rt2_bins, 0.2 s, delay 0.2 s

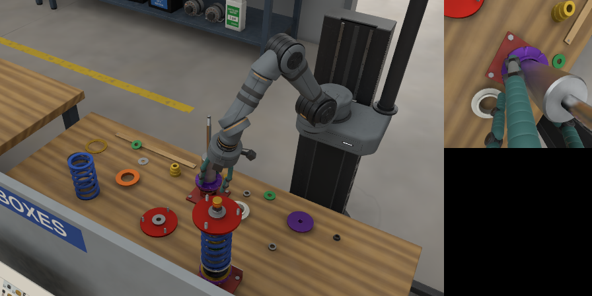R 480 -238 100, -7 -26 -96, -27 -93 26, 71. Base. Camera 1413 295 1159, -67 -36 -65, -49 87 2

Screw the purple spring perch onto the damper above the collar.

0 133 123 128 128 129 56 122 128 128 128
